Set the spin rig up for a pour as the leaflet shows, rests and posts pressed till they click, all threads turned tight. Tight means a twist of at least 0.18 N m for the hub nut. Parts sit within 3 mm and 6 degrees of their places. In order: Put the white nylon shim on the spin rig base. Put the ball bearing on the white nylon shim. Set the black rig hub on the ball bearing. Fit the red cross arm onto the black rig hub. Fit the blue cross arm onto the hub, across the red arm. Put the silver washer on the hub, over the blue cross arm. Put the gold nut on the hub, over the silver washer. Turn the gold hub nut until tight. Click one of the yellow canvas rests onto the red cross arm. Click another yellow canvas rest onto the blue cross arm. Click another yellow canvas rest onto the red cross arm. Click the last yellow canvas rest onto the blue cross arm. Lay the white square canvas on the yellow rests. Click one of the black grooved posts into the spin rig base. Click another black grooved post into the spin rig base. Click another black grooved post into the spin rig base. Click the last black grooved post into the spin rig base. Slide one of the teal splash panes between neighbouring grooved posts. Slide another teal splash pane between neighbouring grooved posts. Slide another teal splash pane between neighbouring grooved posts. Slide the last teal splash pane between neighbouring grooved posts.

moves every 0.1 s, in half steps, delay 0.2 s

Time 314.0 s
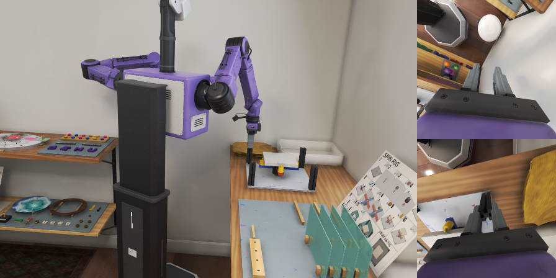C516 R561636691500600500506500600025e533512652 L431592745500600500477500597033e356548710

R500506500
R500514500
R500518500
R500520500
R500518500
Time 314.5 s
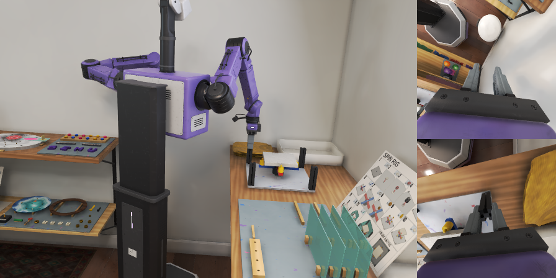C516 R561637691500600500507500600025e534513653 L431592745500600500477500597033e356548710

R500522500
R500524500
hold
hold
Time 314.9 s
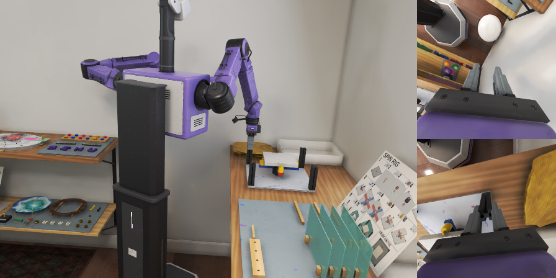C516 R561638691500600500507500600025e534513653 L430592745500600500477500597033e356548710

hold
R500510500
R500502500
R500498500
R500496500
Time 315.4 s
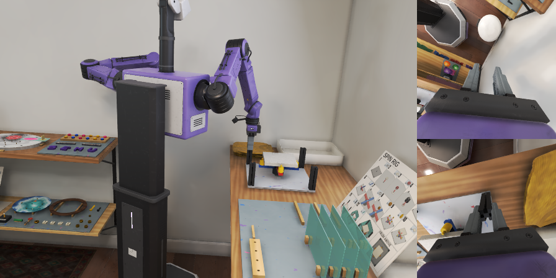C516 R561638691500600500507500600025e534513653 L430592745500600500477500597033e356548709

hold
hold
hold
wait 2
R500496500500500500516
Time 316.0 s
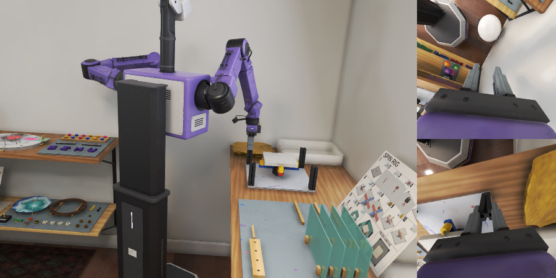C516 R561638691500600500507500600025e534513653 L431592745500600500477500597033e356548710

hold
hold
hold
R500492498
R500478498
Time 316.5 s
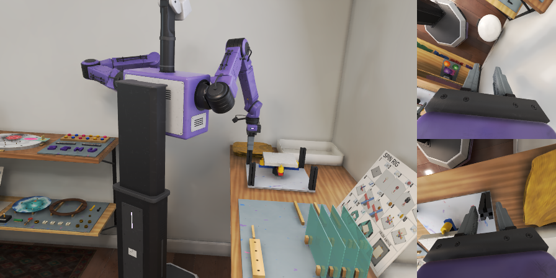C516 R561637691500600500507500600041e534513653 L431592745500600500477500597033e356548710

R502454496
R506426492500502500500
R517414471500508500500
R535416442500516500500
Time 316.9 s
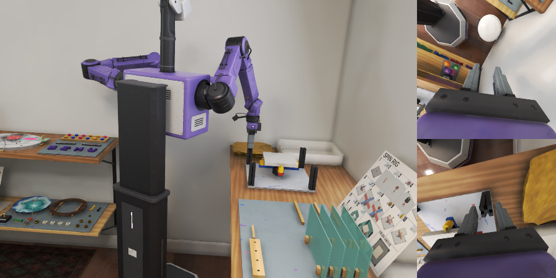C516 R561634691500600500507500600041e533511652 L431592745500600500477500597033e356548710

R553436411500522500500
R566460386500528502500
R571480372500530502500
R571492364498532502500
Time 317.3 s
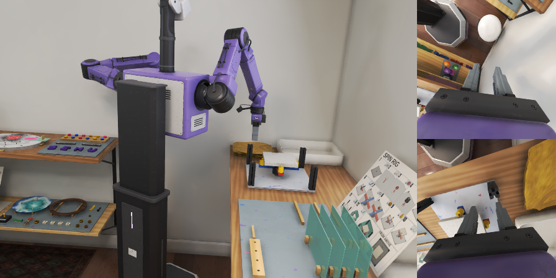C516 R568621680501600500516500599041e533501641 L431592745500600500477500597033e356548710

R567498362498534500500
R565500358498534500500
R561500357498534498500
R558500355500534500500
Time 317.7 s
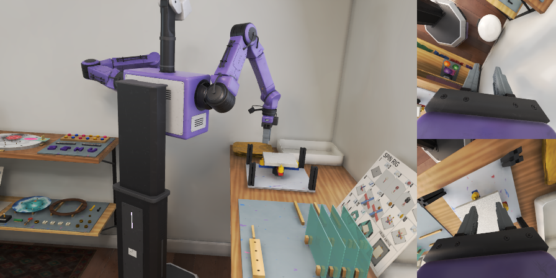C516 R578620663500600500530500595041e537498634 L431592745500600500477500597033e356548710

R554500353498532500500
R552502353498532500500
R548502351498532498500
R544500349498534498500
